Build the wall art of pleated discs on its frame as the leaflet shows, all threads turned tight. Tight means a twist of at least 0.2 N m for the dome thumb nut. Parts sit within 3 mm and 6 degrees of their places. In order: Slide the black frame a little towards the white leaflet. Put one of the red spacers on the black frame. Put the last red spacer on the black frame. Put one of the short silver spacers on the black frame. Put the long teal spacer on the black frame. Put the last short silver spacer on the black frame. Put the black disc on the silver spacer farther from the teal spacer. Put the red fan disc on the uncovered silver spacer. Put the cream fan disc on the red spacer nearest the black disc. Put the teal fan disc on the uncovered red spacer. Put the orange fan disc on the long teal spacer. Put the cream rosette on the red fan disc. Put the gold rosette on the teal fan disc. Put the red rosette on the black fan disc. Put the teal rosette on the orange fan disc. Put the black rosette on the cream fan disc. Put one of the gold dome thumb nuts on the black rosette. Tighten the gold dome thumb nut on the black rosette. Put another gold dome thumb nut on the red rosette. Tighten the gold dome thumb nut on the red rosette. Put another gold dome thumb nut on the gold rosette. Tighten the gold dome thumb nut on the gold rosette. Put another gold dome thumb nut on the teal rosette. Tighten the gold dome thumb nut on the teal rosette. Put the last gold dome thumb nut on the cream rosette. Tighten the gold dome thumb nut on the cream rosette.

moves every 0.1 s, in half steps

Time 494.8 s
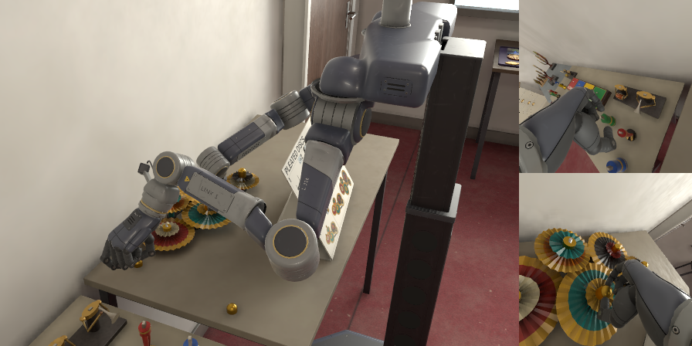C530 R462722577500600500496500600011t513528607i518564608m507543566r491540558l479539553e522654599 L430687468501600500584500555019t516477607i517429608m506457574r490460566l479461559e513651435

R504500499500576500500
R506500498500548500500m500501498r499501499l500501499
R507500500500518500500
Rt510517491m500501499l500501499
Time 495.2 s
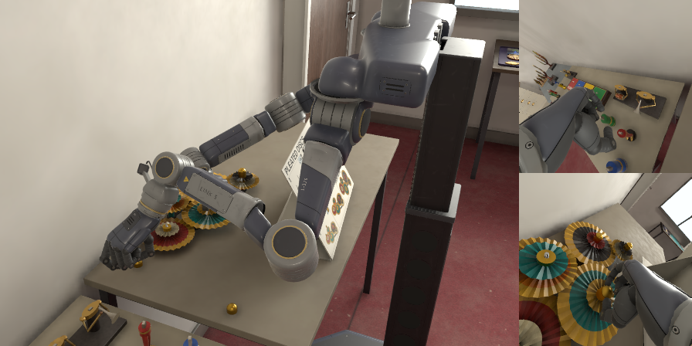C530 R461722577500600501532499595011t510529607i519565608m507544563r490541557l479541551e519651588 L430687468501600500584499555019t516477607i517429608m506457574r490460566l479461559e513651435

Rt511517491r500501499
hold
hold
R503498501500500500500
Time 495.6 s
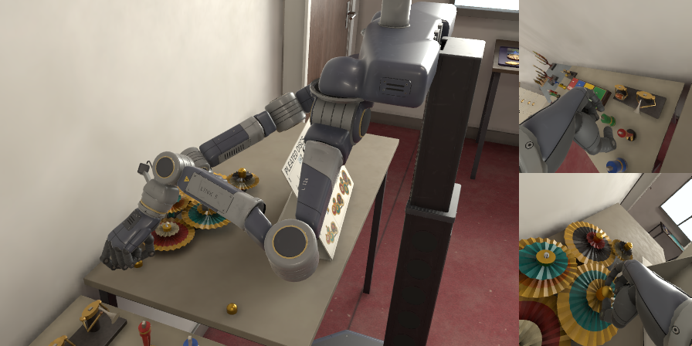C530 R462722577500600501532499595011t510529607i519564608m507545563r490542556l478541551e519651588 L430687468501600500584499555019t516477607i517429608m506457574r490460566l479461559e513651435

Rt512518491
hold
hold
R503498501500500500500
